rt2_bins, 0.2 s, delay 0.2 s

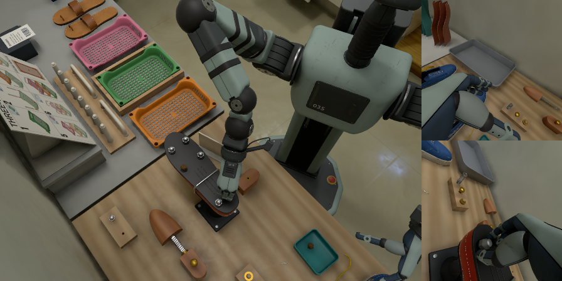R 452 -170 185, 8 0 -100, 98 20 8, 11, tips 13 23 105, 13 56 106, 5 36 63, -8 34 56. L 529 155 355, 24 -75 -61, -78 -52 33, 81, tips 13 10 103, 18 -89 104, 3 -89 105, -11 -90 102. Base. Camera 775 -75 1093, -43 -21 -88, -43 90 0

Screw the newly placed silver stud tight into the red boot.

0 128 128 128 128 128 128 255 129 134 125 130 121 124 128 128 126 128 128 126 128 128 128 128 128 128 0 128 128 128 128 128 128 128 128 128 128 128 128 128 128 128
